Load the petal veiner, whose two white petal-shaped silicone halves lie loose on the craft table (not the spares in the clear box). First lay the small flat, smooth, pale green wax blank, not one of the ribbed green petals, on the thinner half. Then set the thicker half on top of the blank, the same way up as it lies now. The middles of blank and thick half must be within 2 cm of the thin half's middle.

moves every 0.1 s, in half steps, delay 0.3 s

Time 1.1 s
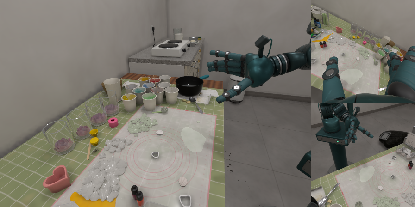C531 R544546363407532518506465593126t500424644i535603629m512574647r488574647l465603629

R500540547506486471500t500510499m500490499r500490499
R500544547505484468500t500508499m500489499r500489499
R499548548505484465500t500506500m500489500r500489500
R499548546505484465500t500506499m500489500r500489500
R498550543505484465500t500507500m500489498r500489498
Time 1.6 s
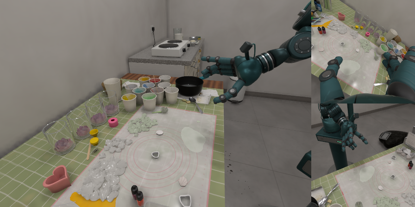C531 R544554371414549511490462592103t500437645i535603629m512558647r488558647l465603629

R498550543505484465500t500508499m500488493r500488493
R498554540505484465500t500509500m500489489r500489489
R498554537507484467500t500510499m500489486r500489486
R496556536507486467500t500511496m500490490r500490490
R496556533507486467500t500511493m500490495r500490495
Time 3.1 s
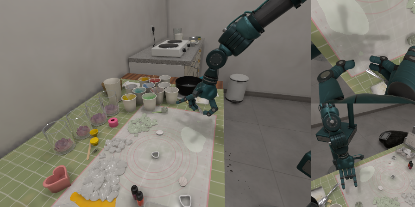C531 R544600396485599499428490569032t500472628i535603629m512522631r488522631l465603629

R500518500502496491500t500505499i500499501m500498499r500498499l500499501
R500508500t500503500i500501499m500501500r500501500l500501500
Rl500501500
Rl500501499
hold
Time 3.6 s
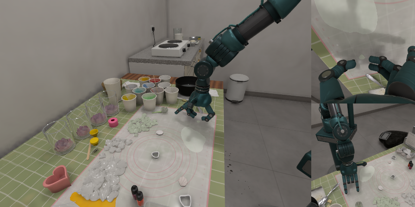C531 R544608396499600501423499563028t500474628i535601630m512520630r488520630l465601630

hold
R500504497l500503497
R498510496i500500501l500504496
R498512496500500497500l500504496
R500512497i500500501
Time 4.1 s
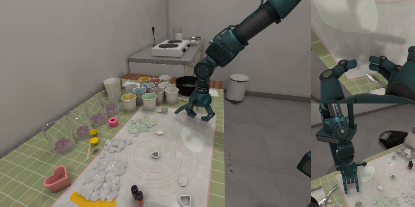C531 R544608396499600501423498563028t500475629i535602629m512522630r488522630l465599632

R498510496
R500510497
R503510500i500501499
R505510504
R503510505
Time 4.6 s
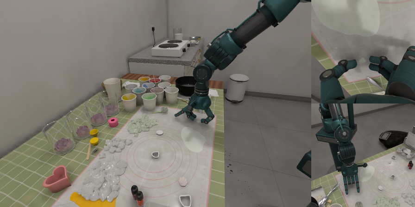C531 R543611395500600501423500563028t500476629i535601630m512522630r488522630l465599632

R503510505i500502498
R505510504
R505510504l500502498
R500500500l500503498
hold
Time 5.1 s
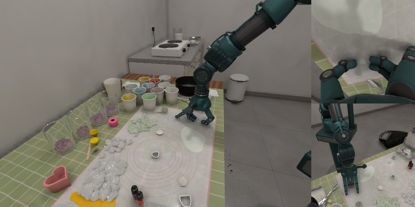C531 R544613396500600501423499563028t500476628i535601631m512522630r488522630l465599632

Rl500503497
Rl500503497
Rl500502498
Rl500501499
Rt500502500i500502498m500498500r500498500
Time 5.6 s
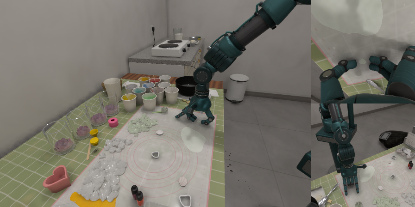C531 R544613396500600501423499563027t500476628i535601631m512522630r488522630l465601630

Rt500505500m500495500r500495500
hold
Rm500495500r500495500
Rt500503500m500495500r500495500
Rt500503500m500495500r500495500
Rt500503500m500495500r500495500
Rt500504500m500495500r500495500
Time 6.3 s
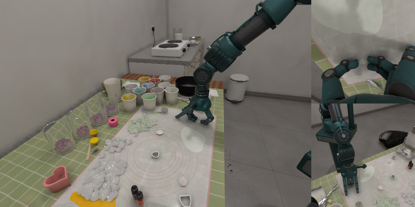C531 R544613396500600501423499563018t500480628i535600631m512516630r488516630l465603629

Rt500504500m500495500r500495500
Rt500505500m500495500r500495500
Rt500505500m500495500r500495500
Rt500505500m500495500r500495500
R500502500t500501499m500499499r500499499
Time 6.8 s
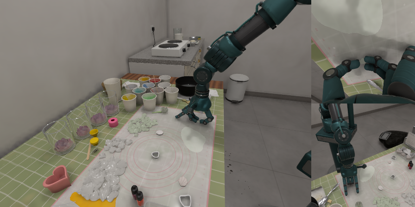C531 R544613396500600501423500563008t500483629i535600631m512509631r488509631l465603629

Rt500503498i500500499m500498498r500498498l500496503
Rt500503497i500497503l500494505
Rt500504498i500495504m500496498r500496498l500494505
Ri500494504l500494505
Ri500494505m500497499l500494505
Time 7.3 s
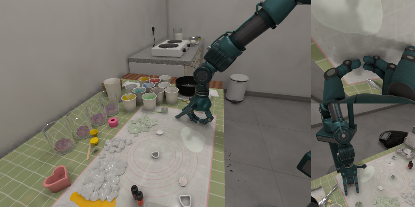C531 R544613396500600501423499563004t500485629i535599632m512508631r488508631l465601630

Ri500494505l500494505
R500500500500500500500
R500494497m500499499r500497498l500493505
R501488496i500497502l500495503
R497476485
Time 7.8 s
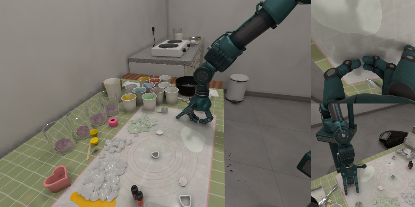C531 R544613396499600501423499563003t500485629i535597634m512506630r488507631l465596635

R489460473t500503498i500502499m500499500l500498501
R483456460502500507500l500497502
R484464453509502518500i500504497l500498501
R485474449514504527500i500503498l500499500
R485480446515504533500i500501499l500501499
